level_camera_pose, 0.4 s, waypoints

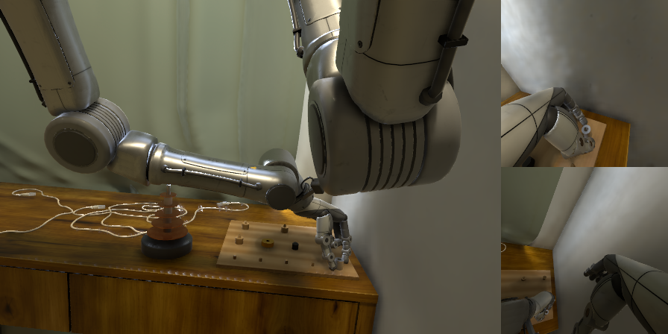R 181 -47 567, 0 100 0, 69 0 73, 104, tips 9 -10 133, 25 112 135, 7 113 135, -11 113 131. L 207 296 603, 26 93 -27, -76 2 -66, 14, tips 15 -29 134, 16 -72 135, 7 -47 81, -10 -43 71. Camera 323, 1 18 98, 100 -7 0
R545488392500600500569500573104t500500500i500500500m500500500r500500500 L552574401526593473424502434014t500500500i500500500m500500500r500500500

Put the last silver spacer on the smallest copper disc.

L552574401526593473425502434003t502492500i501509501
